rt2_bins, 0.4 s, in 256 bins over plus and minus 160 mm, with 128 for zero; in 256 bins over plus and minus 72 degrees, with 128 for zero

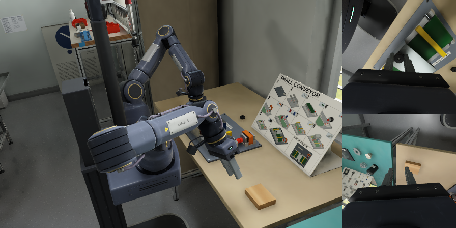R 257 -412 186, 28 -32 -91, -12 93 -36, 32. L 329 54 109, 0 0 -100, 82 57 0, 26. Base. Camera -95 -1020 789, 24 85 -47, 94 -32 -11

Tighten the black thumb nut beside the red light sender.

0 128 128 128 128 128 128 181 128 128 128 128 128 114 255 128 128 128
